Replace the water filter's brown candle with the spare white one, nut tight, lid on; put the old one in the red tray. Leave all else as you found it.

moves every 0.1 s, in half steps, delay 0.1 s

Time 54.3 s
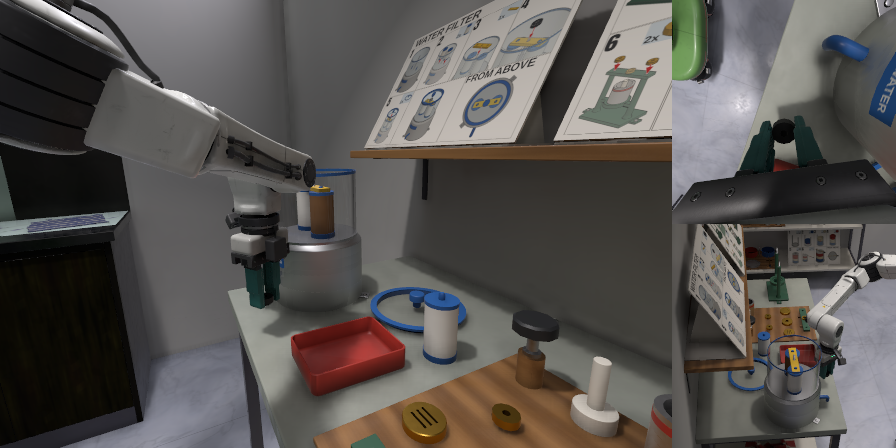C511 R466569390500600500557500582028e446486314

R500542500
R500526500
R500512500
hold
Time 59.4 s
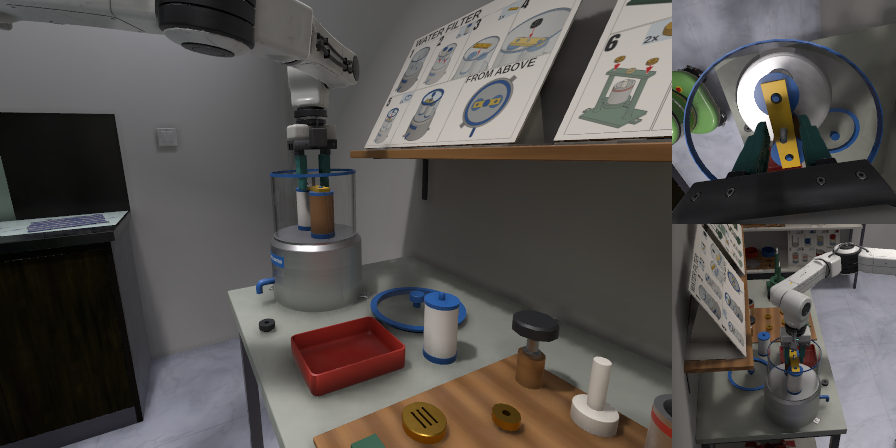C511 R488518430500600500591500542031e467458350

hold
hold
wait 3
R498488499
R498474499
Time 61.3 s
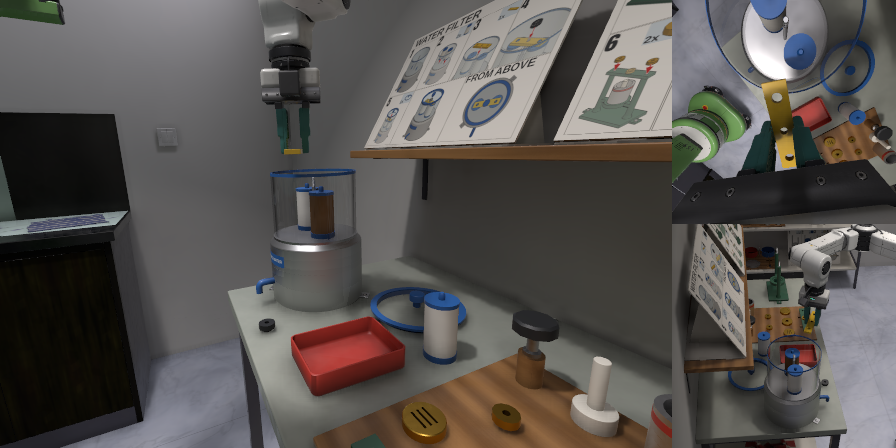C511 R482500394500600501600500497025e458451316

R496568436497536501500
R499586448500536500500e465558458
R503598462500534500500
R504606473500534500500
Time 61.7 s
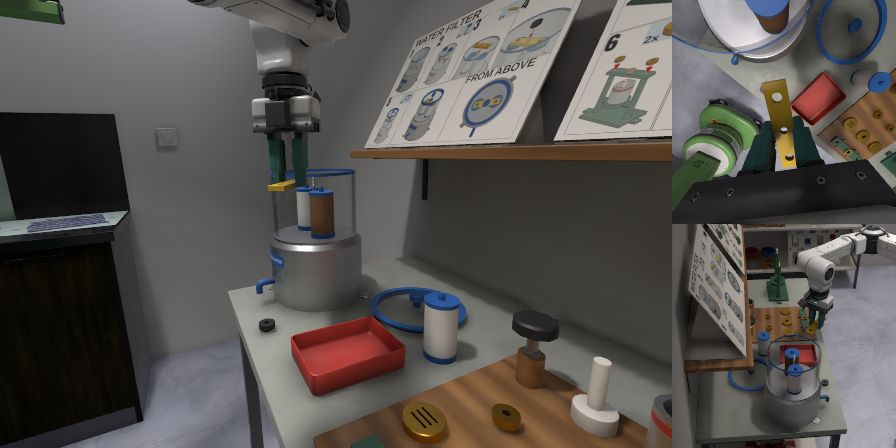C511 R482517383500600500596500471025e451462307

R505610485500534500500
R505610494501536498500
R507610504501538498500e484568514
R507610512500538500500e486570524
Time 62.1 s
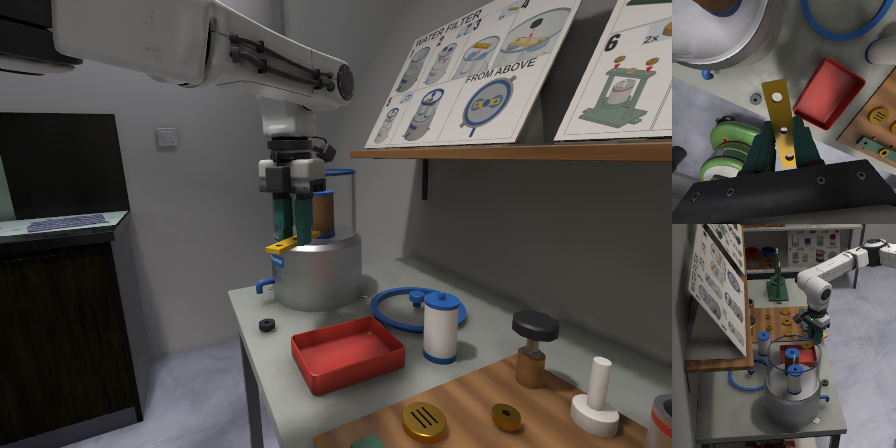C511 R483540381500600500585500447025e447475307

R507610521498538499500e490568535
R507606526499538497500
R506598523501532498500
R506588519501522498500
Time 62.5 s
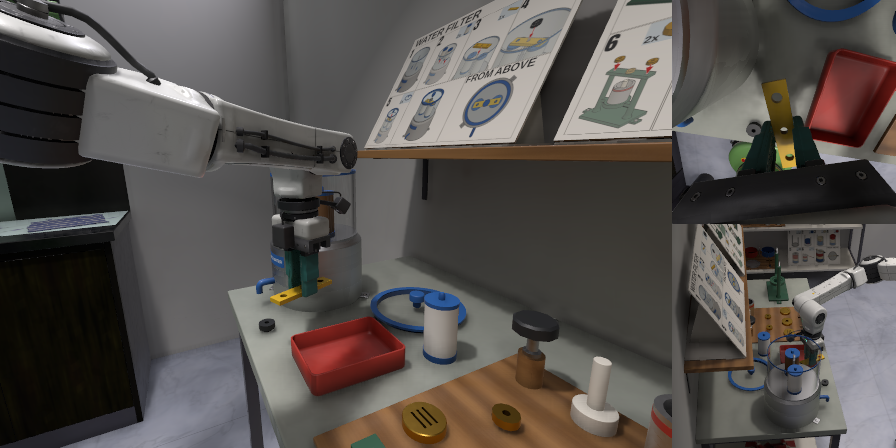C511 R485562386500600500568500427025e445488315

R504574511500512500500
R500562504500506500500
R502544501
R499528502
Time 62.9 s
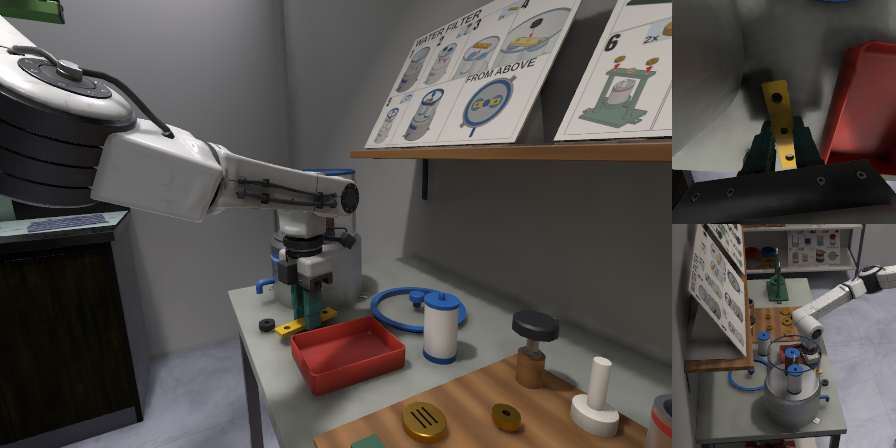C511 R485576387500600500564500423025e444494320

R500512500
hold
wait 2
R500498500500500500514
hold
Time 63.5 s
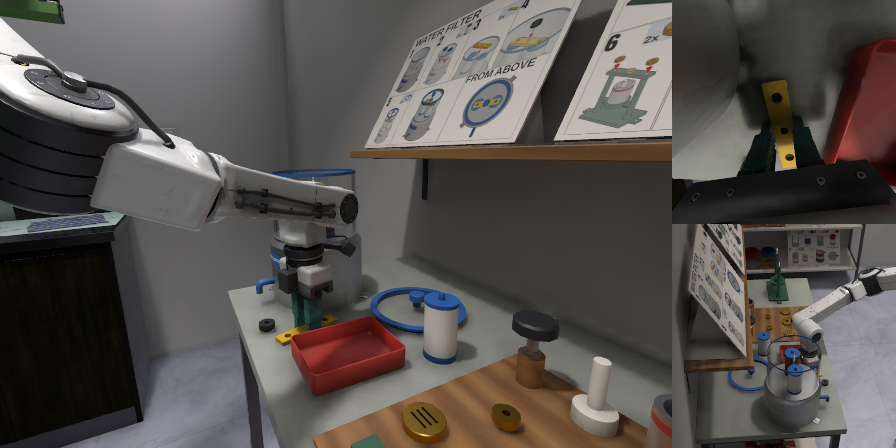C511 R486578387500600500564500423025e443495320

hold
hold
hold
hold
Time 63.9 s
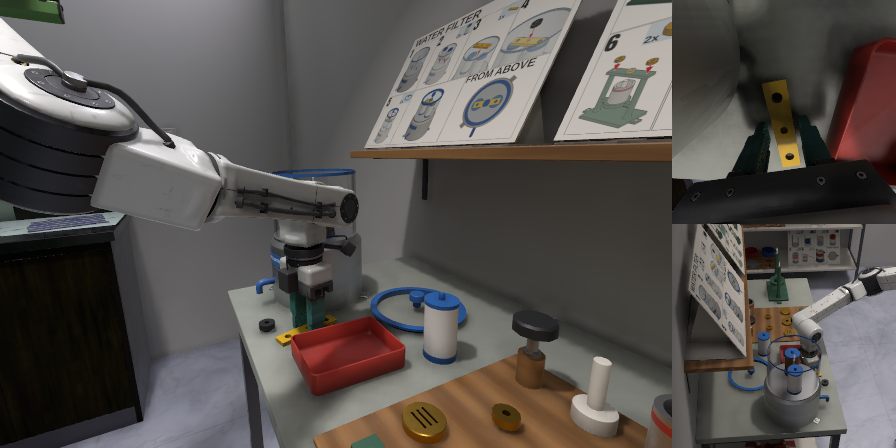C511 R486578387500600500564500423039e444495320

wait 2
R500488500
R500472500
R503446499501506498500e502484483
R504422500501514494500e502478477
R509402500502530487500
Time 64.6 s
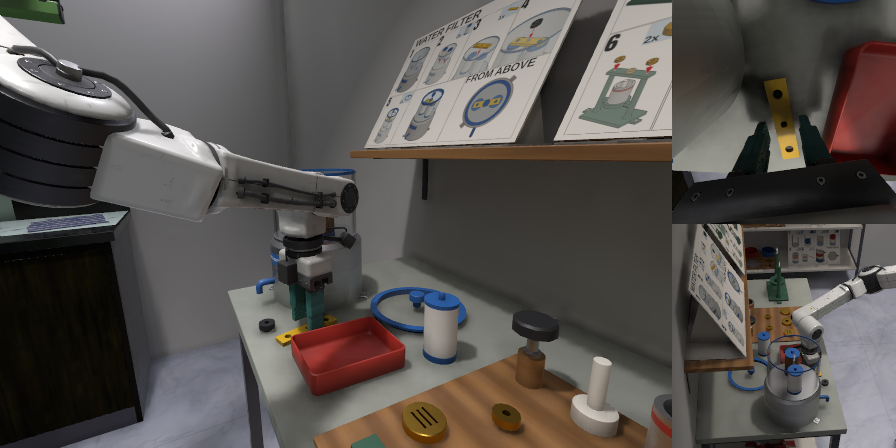C511 R486570387501600501561500421039e444491317

R512392499503544484500
R516388499505552480500
R516388499505554480500
R516386499503554479500e511472492
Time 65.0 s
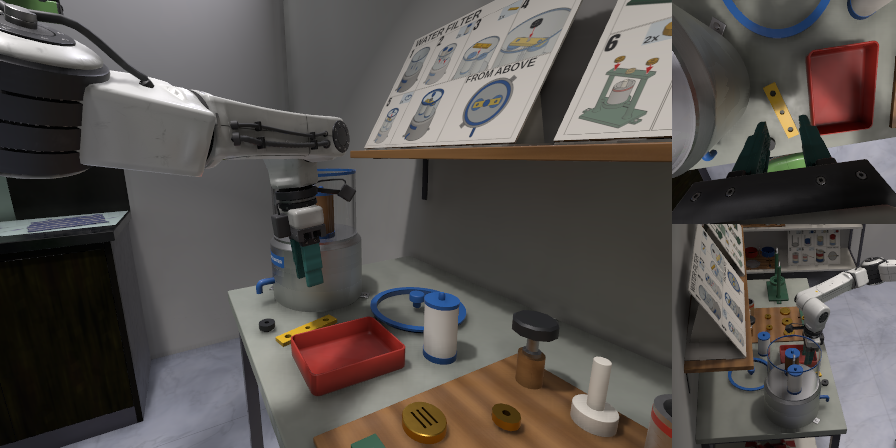C511 R489547387514599501534496406039e445484312

R517386497504554478500
R516388499504554478500
R516388503503556479507e537444516
R515392519500560478500e558408535
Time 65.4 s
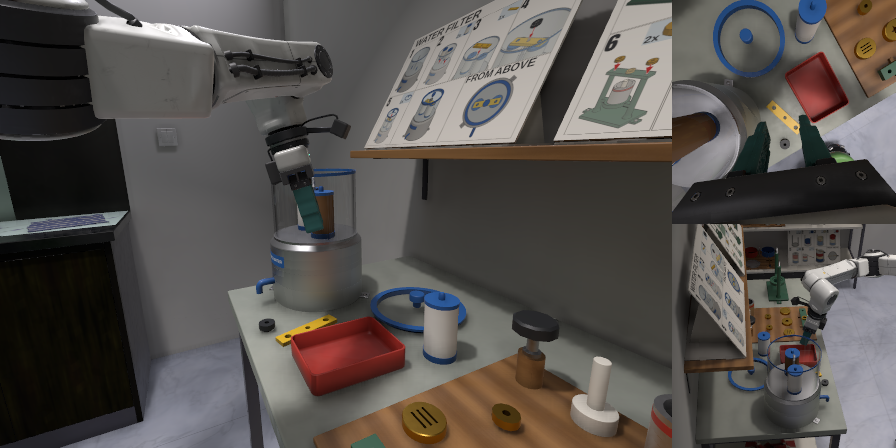C511 R492524387529596496494497400039e449476312

R513398533496564476520e571380559
R511410554492564476500e575370597
R508426571491564478522e567376624
R503452586489558481500
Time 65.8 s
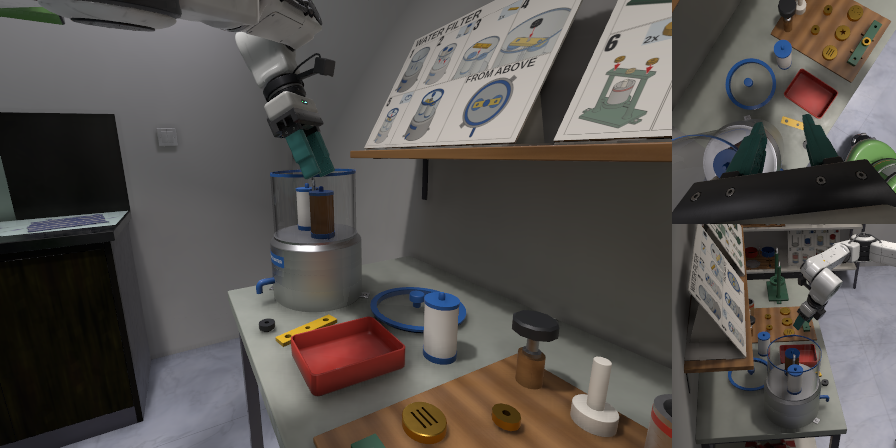C511 R495504395539589477451499413057e464451330

R498478590490550484500
R493514588490538488500
R493540579493526492500
R493560556496514494500
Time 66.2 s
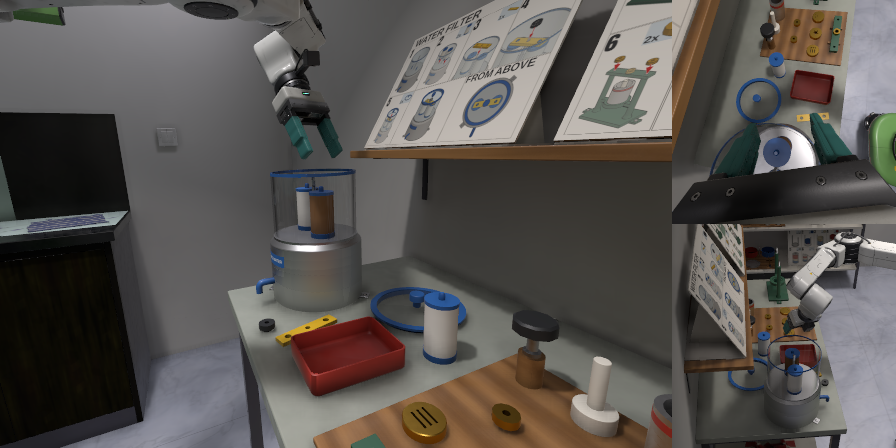C511 R494502413537583458425500433066e469450358

R496568531497506496500
R499570511e501428543
R501568503e502406541
R502550496503502499500
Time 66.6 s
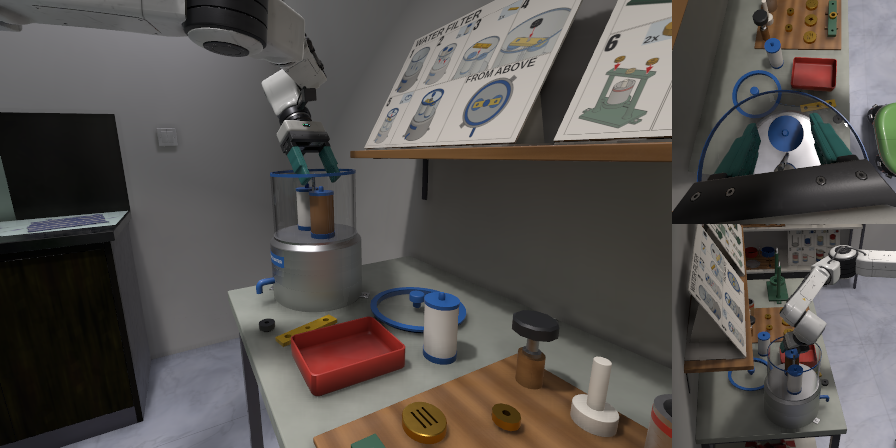C511 R494515420537581455423500436066e468443368

R499542497
R498520499
hold
R500498500
